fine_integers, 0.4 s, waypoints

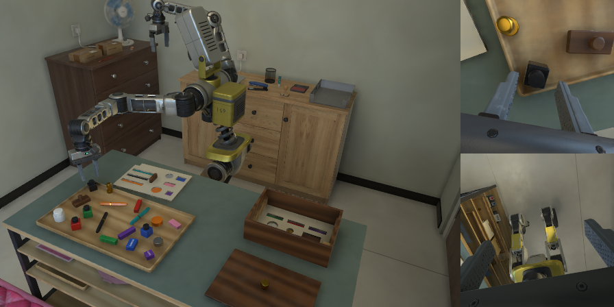R 390 -103 1246, 0 0 -100, 0 -100 0, 110. L 259 617 905, -12 7 -99, 47 88 0, 46. Base. Camera -738 1478 1747, 35 -79 -51, -90 -42 4
38992,-10301,124646,-31414,5,2,11000,25881,61693,90475,-7228,-29207,-530,4603,0,0,0

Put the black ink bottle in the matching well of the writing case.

38992,-10293,124643,-31417,4,4,11000,25880,61604,86437,-7652,-29063,-505,4603,-1,0,0
